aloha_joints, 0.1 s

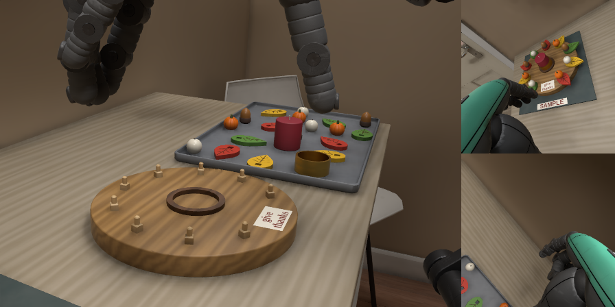R joints 68 80 -23 115 82 -94 28, 451 -356 324, 0 0 -100, 100 2 0, 62, tips 15 -6 125, 15 98 126, 6 44 74, -10 40 66, -21 39 60. L joints 58 78 -29 132 71 -87 47, 441 270 232, 0 0 -100, -100 0 0, 96, tips 15 12 123, 21 -106 124, 4 -106 125, -13 -107 122, -28 -104 102. Torso joints 233. Base. Camera 416 530 282, 4 -95 -32, -100 -7 6
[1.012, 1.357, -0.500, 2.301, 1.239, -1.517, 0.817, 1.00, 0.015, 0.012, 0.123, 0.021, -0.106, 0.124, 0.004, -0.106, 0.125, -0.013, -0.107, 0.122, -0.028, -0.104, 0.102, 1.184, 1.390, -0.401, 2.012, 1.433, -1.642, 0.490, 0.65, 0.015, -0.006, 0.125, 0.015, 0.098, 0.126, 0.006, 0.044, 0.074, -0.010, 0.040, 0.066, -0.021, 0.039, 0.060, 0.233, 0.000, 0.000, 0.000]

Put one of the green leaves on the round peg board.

[1.010, 1.362, -0.499, 2.303, 1.242, -1.513, 0.818, 1.00, 0.015, 0.012, 0.123, 0.021, -0.106, 0.124, 0.004, -0.106, 0.125, -0.013, -0.107, 0.122, -0.028, -0.104, 0.102, 1.080, 1.696, -0.471, 2.089, 1.635, -1.343, 0.393, 0.48, 0.015, 0.005, 0.123, 0.015, 0.087, 0.120, 0.006, 0.043, 0.075, -0.010, 0.040, 0.066, -0.021, 0.039, 0.060, 0.233, 0.000, 0.000, 0.000]
